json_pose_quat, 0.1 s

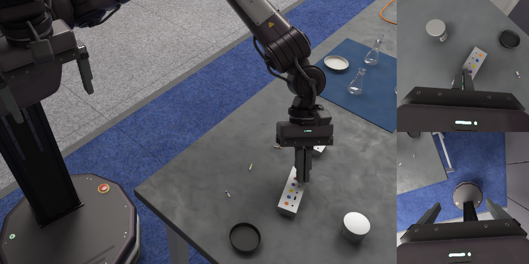R 372 51 294, 0 0 -100, 0 -100 0, 110. L 615 452 37, 48 -31 -82, -54 -84 0, 3. Camera 896 -31 715, -56 40 -72, 58 81 0
{"right": {"position": [0.372, 0.051, 0.294], "rotation": [0.001, 1.000, 0.000, -0.001], "gripper": 0.110}, "left": {"position": [0.615, 0.452, 0.037], "rotation": [0.086, 0.915, -0.269, 0.287], "gripper": 0.003}}

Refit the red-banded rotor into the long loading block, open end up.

{"right": {"position": [0.372, 0.052, 0.294], "rotation": [0.000, 1.000, 0.000, 0.000]}, "left": {"position": [0.614, 0.452, 0.036], "rotation": [0.083, 0.915, -0.270, 0.288], "gripper": 0.014}}
